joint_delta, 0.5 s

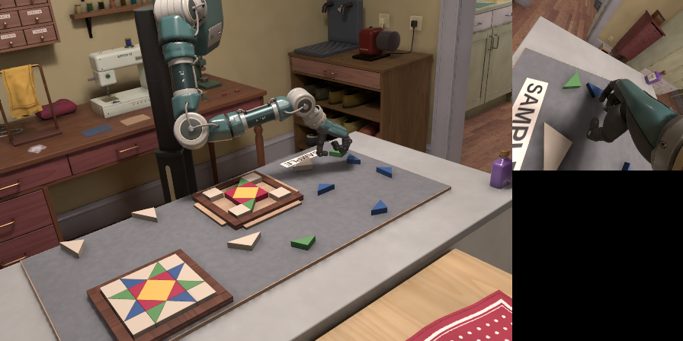R joints 7 27 -22 105 29 -63 -2, 492 -118 48, -1 1 -100, 88 47 0, 22, tips 17 21 106, 17 72 108, 7 43 74, -10 40 66, -22 39 59. Torso joints 895. Base. Camera 631 -1502 664, -25 87 -42, 97 23 -9

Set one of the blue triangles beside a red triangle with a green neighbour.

R604459445364566531391501t500500500i500500500m500500499r500500500l500500500 B500500500
